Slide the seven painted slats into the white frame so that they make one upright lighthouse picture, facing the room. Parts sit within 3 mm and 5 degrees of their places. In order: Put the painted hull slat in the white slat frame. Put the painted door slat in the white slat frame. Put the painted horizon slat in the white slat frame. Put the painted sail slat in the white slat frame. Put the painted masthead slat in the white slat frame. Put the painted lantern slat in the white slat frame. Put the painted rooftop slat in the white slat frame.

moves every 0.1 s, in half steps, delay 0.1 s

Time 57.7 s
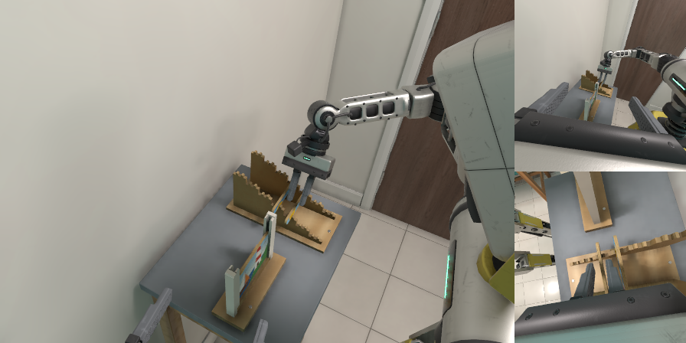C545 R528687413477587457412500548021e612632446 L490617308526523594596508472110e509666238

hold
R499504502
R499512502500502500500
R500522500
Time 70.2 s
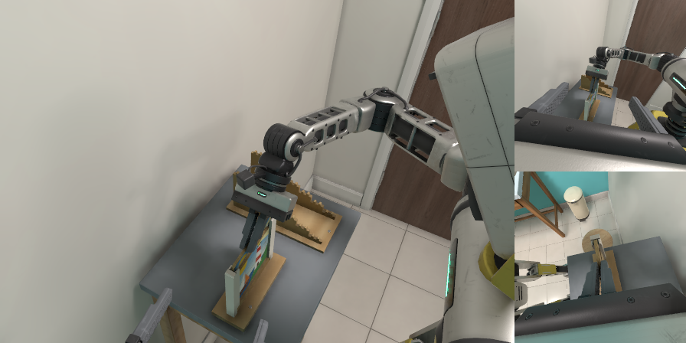C545 R499666364470579446412500548005e572634437 L490617308526523594596508472110e509665238

R499520502
R500514500
R500508500
hold
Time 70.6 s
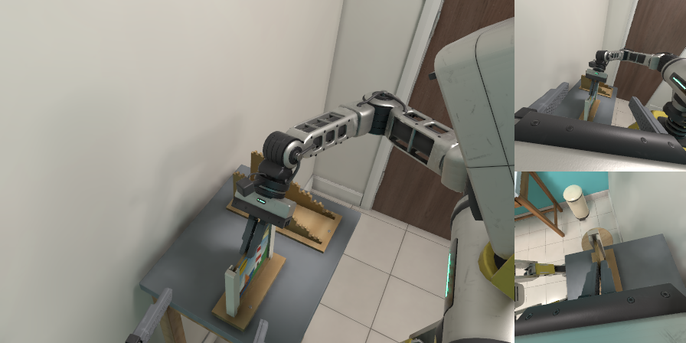C545 R499671364470579446412500548005e572636437 L490617308526523594596508472110e509665238

hold
R499500502500500500516
hold
hold
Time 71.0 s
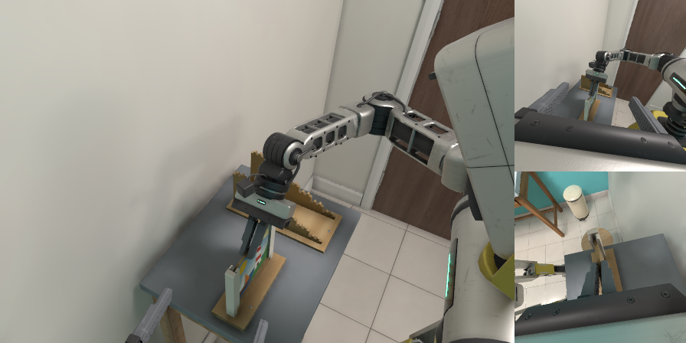C545 R499672364470579446412500548020e573636437 L490617308526523594596508472110e509665238

hold
R501498498
R501488498e499488502
R500476500
R500456503
